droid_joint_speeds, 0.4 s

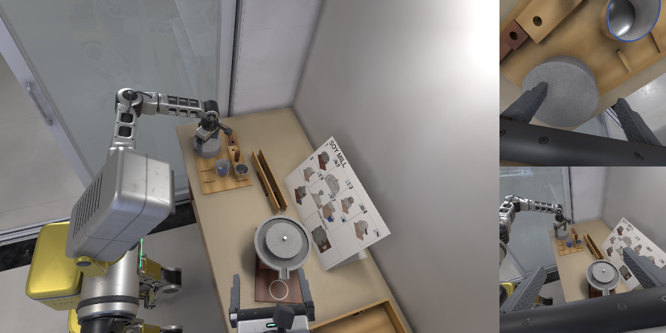R joints 92 47 -29 94 -56 89 -25, 382 -150 568, 16 89 -42, 97 -7 21, 110. L joints 71 94 -86 91 -91 78 -46, 316 563 94, -5 4 -100, -68 -73 0, 97. Torso joints 420. Base. Camera 259 -297 1162, 17 55 -81, 98 -14 11

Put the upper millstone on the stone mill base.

[0.00, 0.00, 0.00, 0.00, 0.00, 0.00, 0.00, 0.00, -0.05, 0.12, -0.05, -0.19, 0.20, -0.19, -0.73, 0.12, 0.000, 0.000, 0.000, 0.000]
